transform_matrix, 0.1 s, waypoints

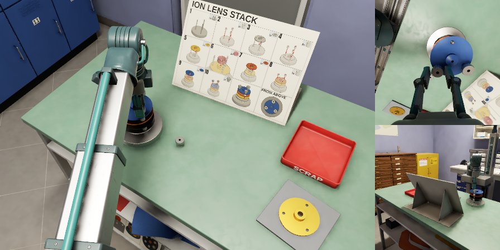R 705 351 144, 0 0 -100, 80 60 0, 34. Camera 273 -124 845, 50 36 -78, 55 -83 -3
matrix: -0.604 0.797 -0.001 0.705 0.797 0.604 0.000 0.351 0.001 -0.001 -1.000 0.144; gripper: 0.034

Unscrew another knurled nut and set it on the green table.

matrix: 0.230 0.973 0.000 0.706 0.973 -0.230 0.001 0.351 0.001 0.000 -1.000 0.144; gripper: 0.035
